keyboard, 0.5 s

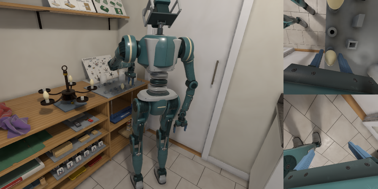R 423 939 1261, 0 100 0, 95 0 30, 110. L -92 567 1561, 1 100 -1, -70 1 72, 47. Base. Camera 1421, 2 41 91, 100 -5 0

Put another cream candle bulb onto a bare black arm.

L> f1 x20
